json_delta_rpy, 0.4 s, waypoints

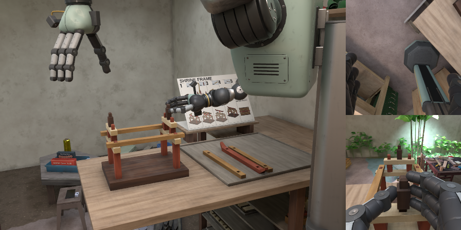R 518 -248 262, 70 70 -14, 71 -70 9, 15, tips 0 -16 144, 23 13 145, 0 16 147, -23 14 146. L 429 315 486, 0 0 -100, 0 -100 0, 126, tips 0 76 145, 23 -74 147, 0 -74 147, -23 -74 147. Base. Camera -117 880 559, 47 -85 -24, -88 -48 -3

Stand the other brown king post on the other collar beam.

{"right": {"position": {"x": 0.0, "y": 0.3, "z": -9.4}, "grip": 0.00, "thumb": {"thumb_x": 0.0, "thumb_y": 15.8, "thumb_z": -6.7}, "index": {"index_x": 0.0, "index_y": -6.7, "index_z": -2.7}, "middle": {"middle_x": 0.0, "middle_y": -11.0, "middle_z": -4.1}, "ring": {"ring_x": 0.0, "ring_y": -8.5, "ring_z": -3.6}}, "left": {"position": {"x": 0.0, "y": 0.1, "z": 0.0}}, "base": {"forward": -0.2, "left": 0.1, "turn_left": 0.0}}
